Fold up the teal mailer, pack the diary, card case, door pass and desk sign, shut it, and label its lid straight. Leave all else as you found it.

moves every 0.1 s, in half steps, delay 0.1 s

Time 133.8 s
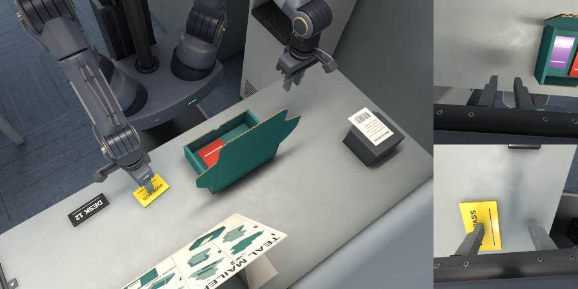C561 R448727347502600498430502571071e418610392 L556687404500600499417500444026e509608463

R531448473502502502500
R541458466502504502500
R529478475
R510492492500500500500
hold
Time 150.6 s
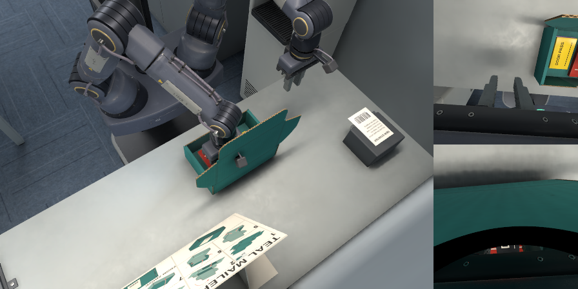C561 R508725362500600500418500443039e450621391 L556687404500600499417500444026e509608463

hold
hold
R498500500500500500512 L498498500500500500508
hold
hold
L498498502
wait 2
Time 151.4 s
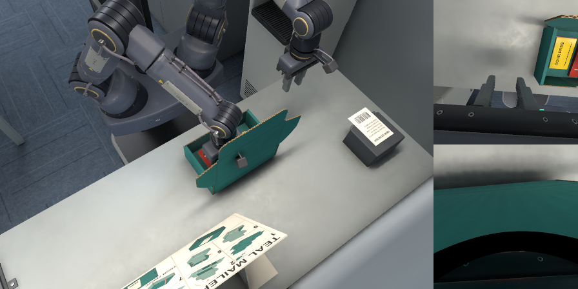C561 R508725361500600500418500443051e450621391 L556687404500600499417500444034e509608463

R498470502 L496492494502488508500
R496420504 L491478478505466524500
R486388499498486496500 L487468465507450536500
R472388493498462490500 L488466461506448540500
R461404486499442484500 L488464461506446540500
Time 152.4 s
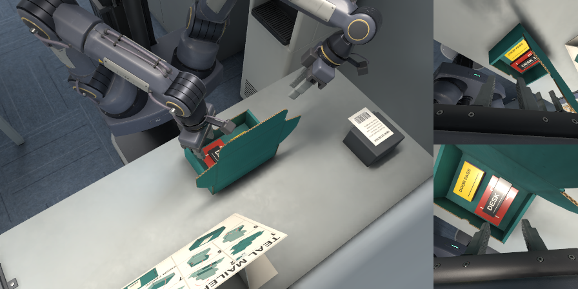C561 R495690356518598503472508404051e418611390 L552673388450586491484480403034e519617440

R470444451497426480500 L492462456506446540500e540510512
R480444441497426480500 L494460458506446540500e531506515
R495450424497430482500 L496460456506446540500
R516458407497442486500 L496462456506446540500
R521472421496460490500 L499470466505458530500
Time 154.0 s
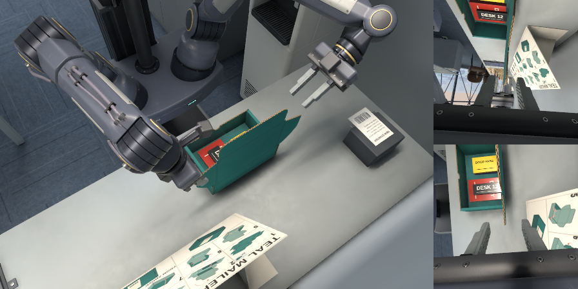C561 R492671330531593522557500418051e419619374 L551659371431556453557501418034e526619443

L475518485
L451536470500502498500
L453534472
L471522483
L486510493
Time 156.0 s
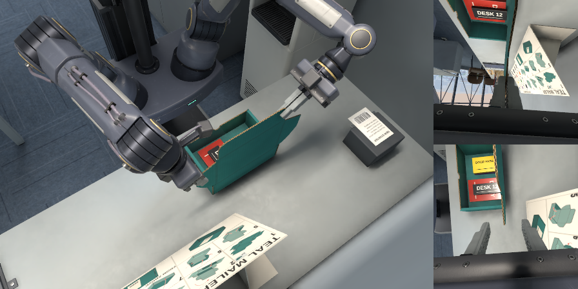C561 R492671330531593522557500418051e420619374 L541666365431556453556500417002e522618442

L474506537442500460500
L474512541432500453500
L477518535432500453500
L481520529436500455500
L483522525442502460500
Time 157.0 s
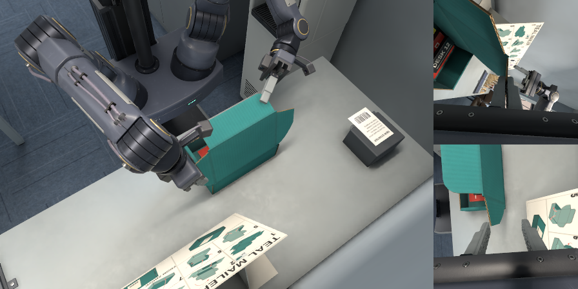C561 R492671330531593522557500418051e420619374 L532673379461516409517404476002e519610477

L498526500442500460500e535524377
L504528492434500453500e558550352
L509526486432500451500e575570367
L513524484436500455500e586578411
L513518486449500464500e576568457
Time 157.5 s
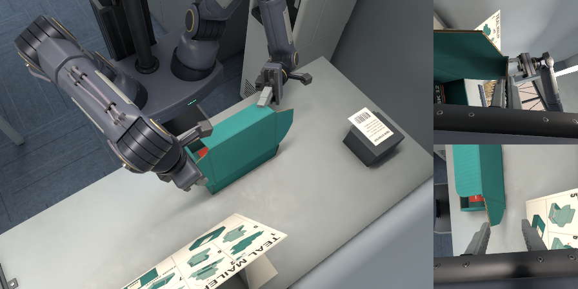C561 R492671330531593522557500418051e420619374 L532680378460477411478408533002e531620447

L510514490465500475500e557550482
L506510494479500483500e536534493
L504506498490500492500e522518503
L502498502518500511500e503484534
L498486506555500536500
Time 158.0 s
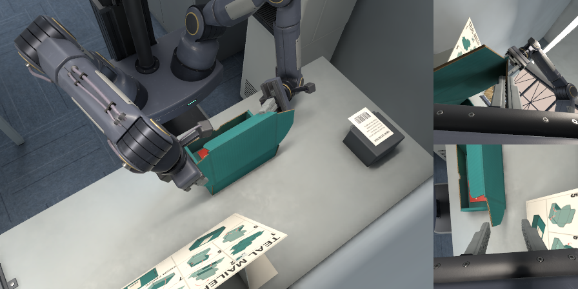C561 R492671330531593522557500418051e420619374 L534682376453460421460430559002e545632441

L498476508576500551500
L500474504578500553500
L504474498570500549500
L506476494564500545500
L508476490558500540500
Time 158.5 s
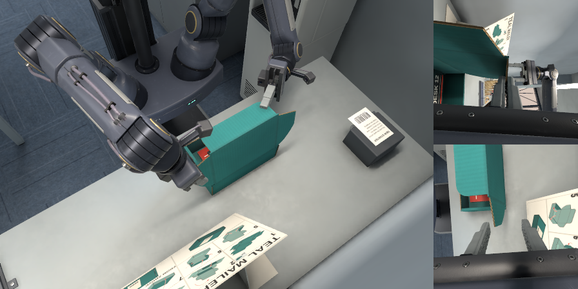C561 R492671330531593522557500418051e420619374 L533676377463498407497400504002e528614468

L508478490556500540500
L508482492543498530500
L504490498519498515500
hold
hold
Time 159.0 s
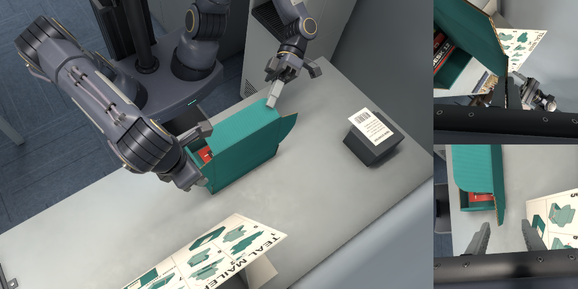C561 R492671330531593522557500418051e420619374 L535671374460526412525411463002e522611479

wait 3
L498496502
hold
L496498502500502500500
hold
L498498502
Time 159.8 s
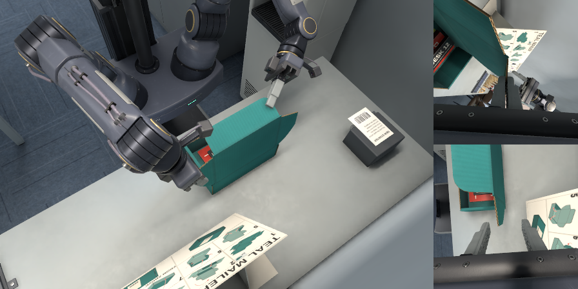C561 R492671330531593522557500418051e420619374 L535671374460526412525411463002e522611479

R500498502500500500483 L498498502500500500532
hold
hold
hold
hold
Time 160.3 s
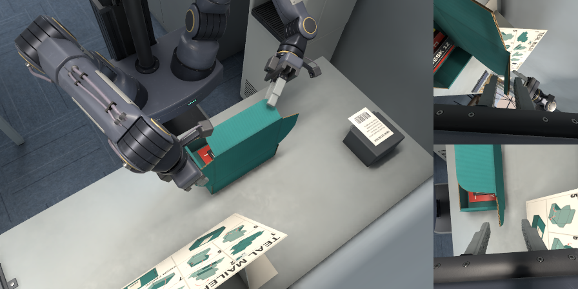C561 R492671330531593522557500418047e420619374 L535671374460526412525411462033e522611479

hold
R496502504498500500500 L502496506498502498500
R489520520490502494500 L515490529494512488500
R487540535482504487500 L526484549491526474500
R501558532486504491500 L522486541488538459500
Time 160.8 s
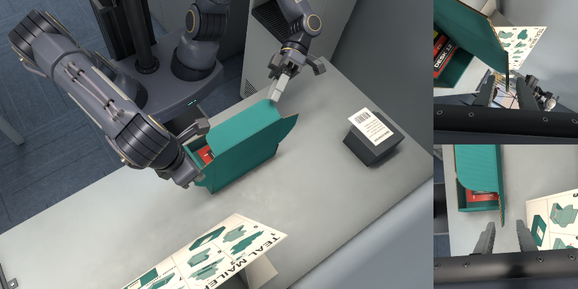C561 R491674332534593517556495417034e417617376 L537670378456526414517408463034e522611479

R517568517e508498504 L517496521486546449500
R518546505500500500500 L514502505486550447500
L512502502484554445500
L512500504482552447500
L512502502482550447500
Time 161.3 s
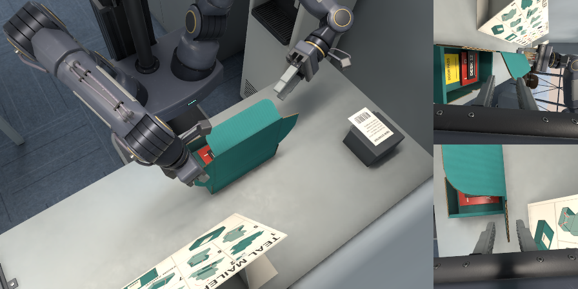C561 R494685336536592513555490417034e414615379 L542669382437542435459411483034e527613471

L514504501484550447500
L514504499484550447500
L516504499484550447500
L516504499484550447500
L518504497482552445500
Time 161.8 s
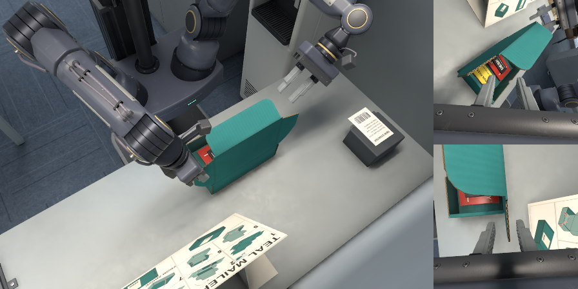C561 R493685336536592513555490417034e414615379 L547670382438566457422442525034e530615463

R498500502 L518504497482552445500
L520504497484548447500e489498486
L520506495484548447500
L520510491484550447500
L516518489484548449500
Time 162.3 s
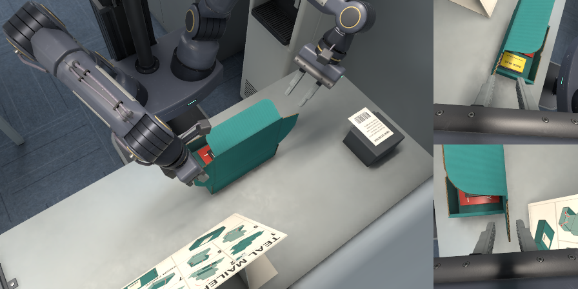C561 R493685336536592513555490417034e414615379 L553672381460587470429491569034e528615459

L499550480489532466500
L485576475495514484500
L487556483498506494500
hold
hold
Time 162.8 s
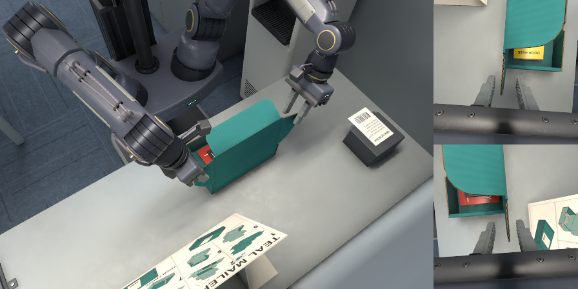C561 R493685336536592513555490417034e414615379 L553685376474592472445510583034e527615457

L498498502
R500498500500500500466 L498500500500498500466
R502498498504498502500 L500500496504498502500
R504498496508498504500 L502500494506496504500
R502498496506504504500 L500500498504492504500
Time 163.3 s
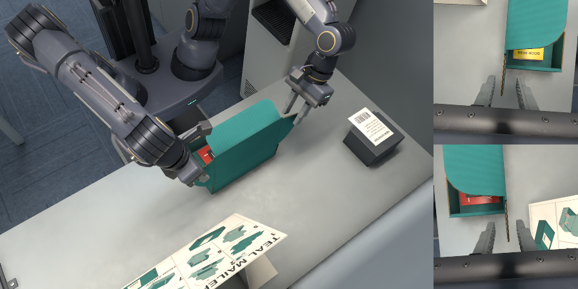C561 R494685335535592515556492417034e415616379 L553685375473592473444508583028e527615456

R498498504502514500500 L496498504502484502500
R493498514500534498500 L492498510500468502500
R491498518500554498500 L485498513498448502500
R493500524502574496500 L479498517496424502500
R495500530502590496500 L473498517498410504500
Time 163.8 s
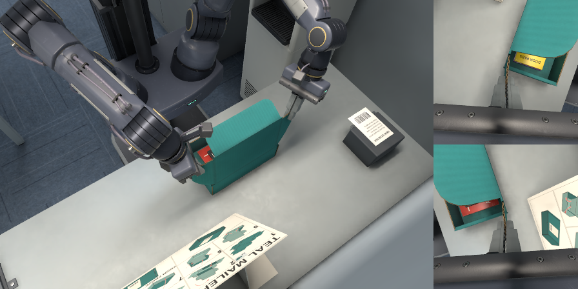C561 R493685338539592505527494404002e413614382 L551685377481592465420506560002e524613461

R499500530502588496500 L472498511498414504500
R503500526504578496500 L474500505498422504500
R507500522504570496500 L476500499498430504500
R511500522502570496500 L476500499498430504500
R513500523502568496500 L476498497498430504500e472492495
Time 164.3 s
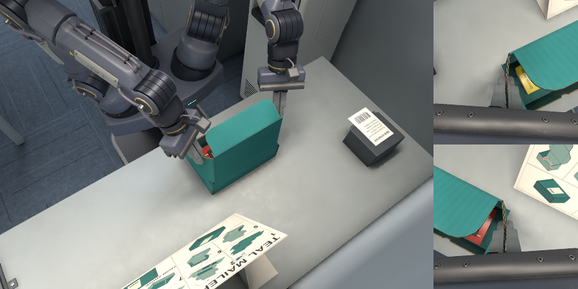C561 R494686344536591477452497412002e407610394 L544686378508590458401503487002e517609474

R513500521504566496500 L478498495498434504500e469492481
R513500517502562496500 L480498491498438504500
R511500514500554496500 L482500493496446502500
R499506520488532488500 L482506507484468493500
R487514525475512481500 L481512523473486483500
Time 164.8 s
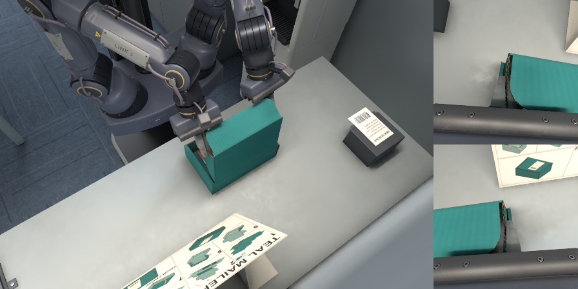C561 R497686348522589460412500452002e416608400 L539686377529589465423500436002e509608470

R479518529469502479500 L479518531469498479500
R479522527469498479500e473496535 L483520527471502477500
R481524523469494481500e485496533 L487522525473504477500
R483522521473494485500 L487520522477506479500
R487518514478496489500 L491516516483506483500
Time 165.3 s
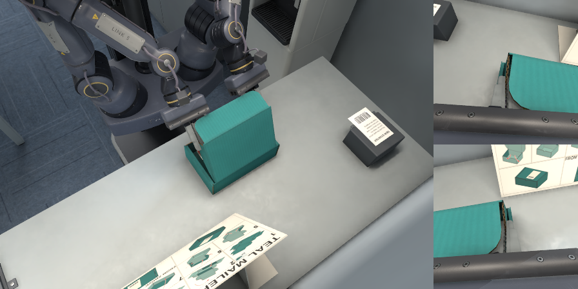C561 R493691355538568438413503450002e408607409 L535692384544568441422496437002e511608483

R492512510486496493500 L494510510488504490500
L496504504494502494500
hold
R498502502500500500500 L498498500
hold
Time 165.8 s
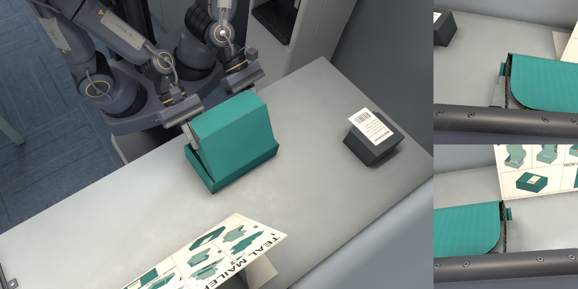C561 R491693357543560433415502448002e409606412 L533694386547560435421497439002e511608483

hold
R500500502 L498498500502500500540
L498498500502500500540
L498498500500500500540
L498498500500500500540
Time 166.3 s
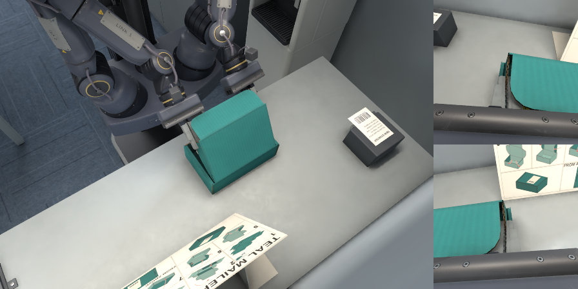C561 R491693357543560433415502448002e409606412 L533694386547560435420497439004e511608483

L500500500502500500532
L500500502
hold
hold
L500494506
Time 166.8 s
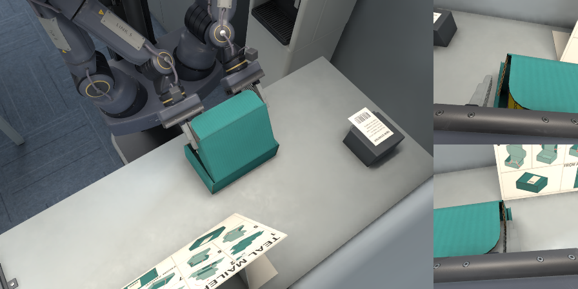C561 R491693357543560432415502448002e409606412 L533694386547560435420498440044e511608483

L497478530506506498500
L496462556512512496500
L498462560518516497500e600568600
L500472542526522495500e555550564
L505476526530526493500e531532537
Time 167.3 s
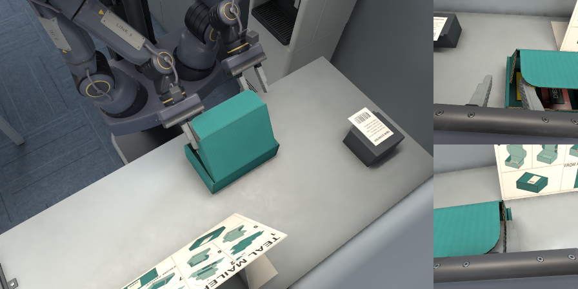C561 R491693357543560432415502448002e409606412 L533687396542566438415505448044e529619500

L505476520530526495500e523522519
L497470514536532493500e518512503
L482456501544546490500e501490476
L468446489551556488500e476466453
L463444480552562490500
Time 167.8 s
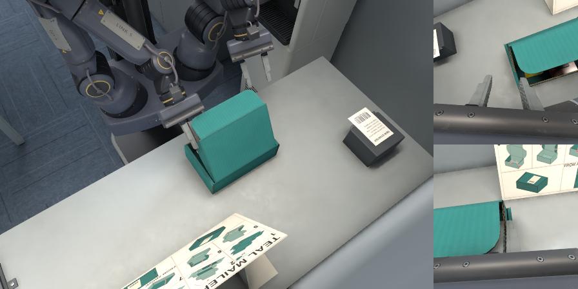C561 R491693357543560432415502448002e409607412 L532677399528583452404524486044e535623504

L465456475546556492500
L469476465532546495500
L474492459522538499500
L478496457518534501500
L472498445522540501500
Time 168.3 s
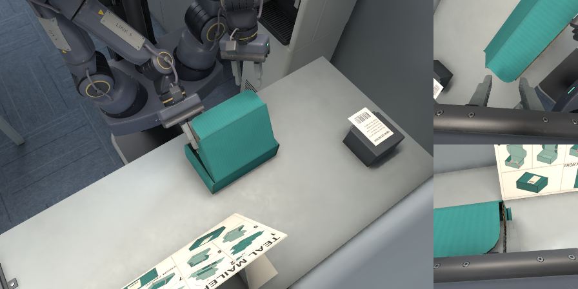C561 R491693357543560433415502448002e409606412 L523670390516595473411526537044e512609486

L463504422528554503500
L460516408530560505500
L461534412528558505500
L470540441520542505500
L483532477508520502500
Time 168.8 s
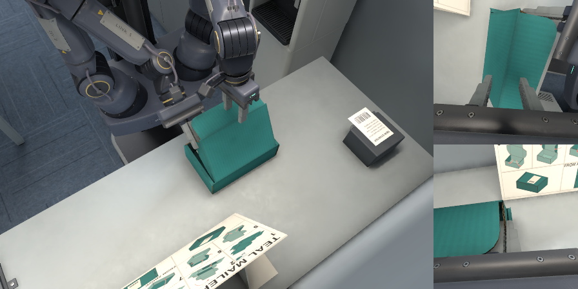C561 R491693357543560433415502448002e409606412 L514675369504600494440507579044e494609451

L494518504
L496512508
L498506504500500500500
L500502502
hold
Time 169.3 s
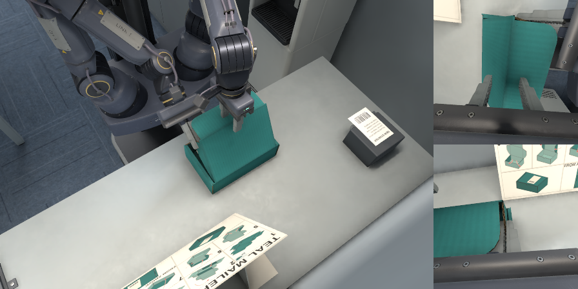C561 R491693357543560433415502448002e409606412 L512679368503600496444505582044e493611446

hold
R500500500502500500528
hold
hold
hold
hold
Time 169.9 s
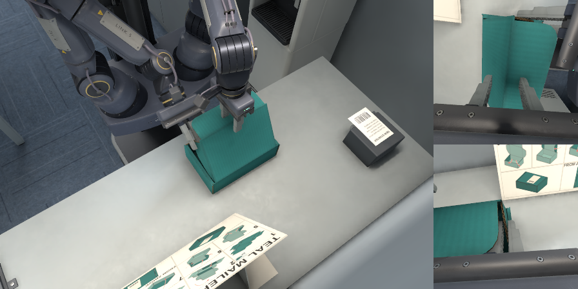C561 R491694357543560433415502448014e409607412 L513679368503600496444505582043e494611446

hold
R500498502
hold
R486486509500498502500
R453462528502492510500
R433456523511488516500
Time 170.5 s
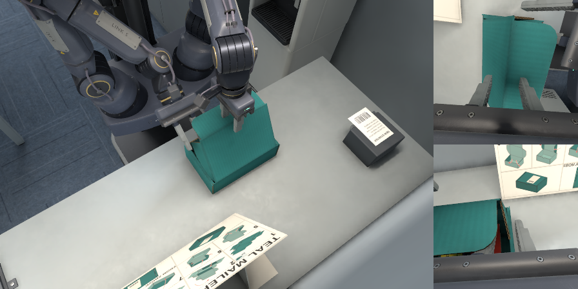C561 R489692358543561433416501446030e406607410 L513679368503600496444505582043e494611446

R434472489531486515500
R459490462546488506500 L498502502
R488500455550494492500 L498506504
R512504460545500484500 L496508508
R521504467533504485500 L496508508
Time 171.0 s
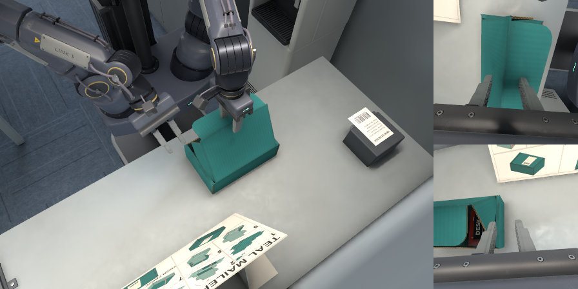C561 R478687353547580463421519441030e380614398 L512680368503600496444505582044e493611446

R525504471524504489500 L496508508
R531506471522500489500 L496508506
R543508468520498489500 L498510506
R553514466518496489500 L496512508500502500500
R570518459522494489500 L494514510
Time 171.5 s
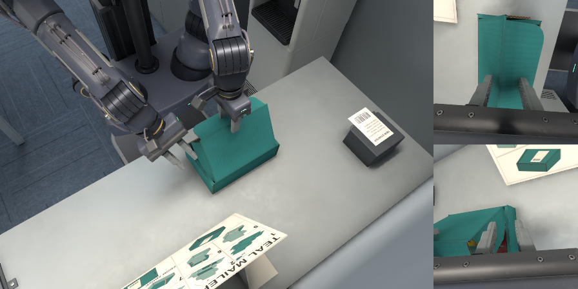C561 R487689343555581481424540449030e401608403 L511683369503600496444505582044e493611447

R584522453527492487500 L494516510e492498504
R588540463525492487500 L494520510e492500500
R577560483518494491500 L494522512502500502500e496502498
R553578514510496494500 L494522512504500504500
R528588539504498496500 L494522512506500504500
